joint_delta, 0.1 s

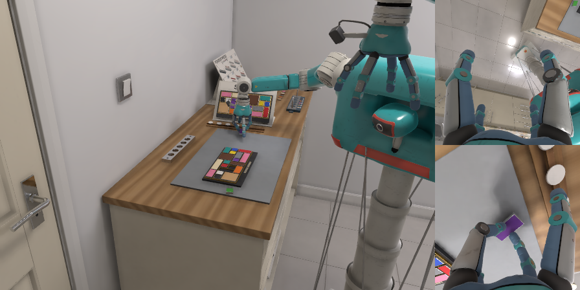R joints -53 46 49 89 -111 83 -8, -23 -725 42, 0 -1 -100, -77 64 0, 12, tips 0 -12 123, 85 0 117, 0 13 123, -85 0 117. L joints 123 29 -80 52 -60 109 -37, 480 58 501, 0 0 -100, 0 -100 0, 126, tips 0 73 123, 73 0 123, 0 -73 123, -73 0 123. Torso joints 547. Base. Camera 1136 318 695, -62 -65 -43, -73 69 2

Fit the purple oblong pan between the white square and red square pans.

R488510512528516519507488t500507497i494500503m500489494r502500501 L500499500499500500500500 B500500500
